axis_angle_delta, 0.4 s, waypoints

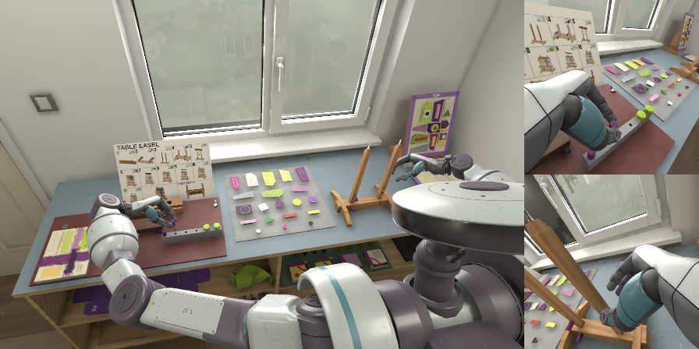R 773 -425 192, -1 82 -58, 100 1 0, 38, tips 22 29 153, 30 87 155, 6 87 155. L 723 567 131, -29 -60 -74, -90 43 0, 1, tips 21 -42 153, 24 -72 155, 9 -55 79. Base. Camera -140 383 1112, 73 -16 -67, -19 -98 2

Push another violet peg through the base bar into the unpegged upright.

right position: -0.1 2.9 -2.0; gripper: 3.8; thumb: 0.0 0.0 0.0; middle: 0.0 0.0 0.0
left position: 0.0 -7.2 1.8; rotation: 0.22 -0.94 -0.25 5.8; gripper: 0.0; thumb: 0.2 -1.3 -0.4; index: 0.2 1.3 -0.5; middle: 0.0 0.0 0.0
base: 0.0 0.0 0.0
